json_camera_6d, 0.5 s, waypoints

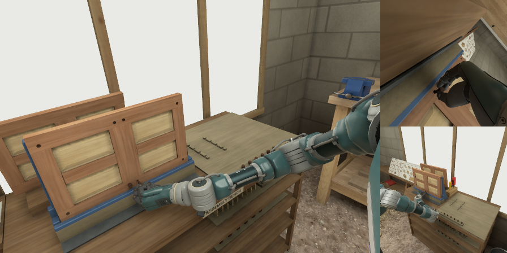R -156 201 730, -60 -30 74, -74 57 -37, 5, tips 15 36 124, 24 55 126, 7 57 125, -10 43 56, -22 42 51. Base. Camera 567, -8 -90 -43
{"arm": {"position": [-0.156, 0.201, 0.730], "rotation": [0.312, 0.766, 0.562, -0.737, 0.568, -0.365], "gripper": 0.005, "thumb": [0.015, 0.036, 0.124], "index": [0.024, 0.055, 0.126], "middle": [0.007, 0.057, 0.125], "ring": [-0.010, 0.043, 0.056], "little": [-0.022, 0.042, 0.051]}, "base": [0.000, 0.000, 0.000]}

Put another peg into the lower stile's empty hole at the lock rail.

{"arm": {"position": [-0.162, 0.198, 0.737], "rotation": [0.311, 0.767, 0.562, -0.738, 0.568, -0.366], "gripper": 0.000, "thumb": [0.017, 0.048, 0.120], "index": [0.022, 0.049, 0.123], "middle": [0.006, 0.051, 0.122], "ring": [-0.010, 0.043, 0.056], "little": [-0.021, 0.041, 0.051]}, "base": [0.000, 0.000, 0.000]}
